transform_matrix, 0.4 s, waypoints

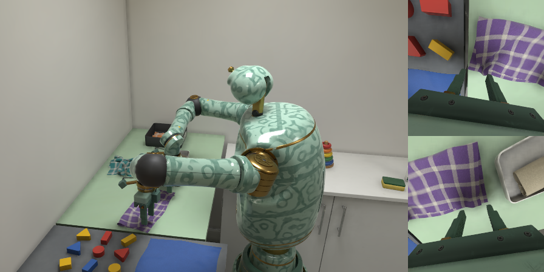R 433 -78 54, 0 0 -100, -14 -99 0, 48. L 470 144 54, 1 0 -100, -14 -99 0, 46. Base. Camera 128 1188 857, 13 -91 -40, -99 -15 3
right matrix: 0.990 -0.144 0.001 0.433 -0.144 -0.990 -0.005 -0.078 0.002 0.005 -1.000 0.054; gripper: 0.048
left matrix: 0.990 -0.142 0.005 0.470 -0.142 -0.990 -0.004 0.144 0.006 0.003 -1.000 0.054; gripper: 0.046
base: 0.000 0.000 0.000

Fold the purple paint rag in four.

right matrix: 0.994 -0.113 0.003 0.498 -0.113 -0.994 -0.010 0.007 0.004 0.009 -1.000 0.048
left matrix: 0.961 -0.277 0.008 0.459 -0.277 -0.961 -0.002 0.212 0.008 0.000 -1.000 0.106
